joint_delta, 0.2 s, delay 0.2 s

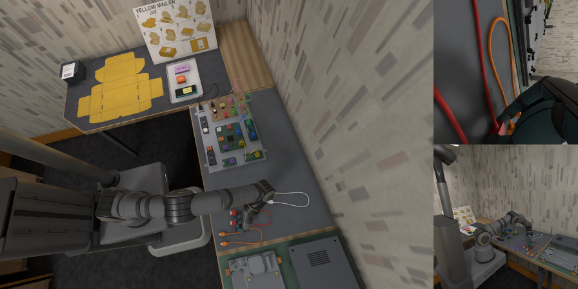R joints 19 67 21 64 131 -100 -79, 438 -139 11, -62 15 -77, -23 -97 0, 7, tips 12 26 104, 13 54 105, 6 37 60. Torso joints 531. Base. Camera 461 -168 903, -2 41 -91, 97 -22 -12

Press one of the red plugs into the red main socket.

R505438508549502492509493t500505499i500495499m500500496 B500500500
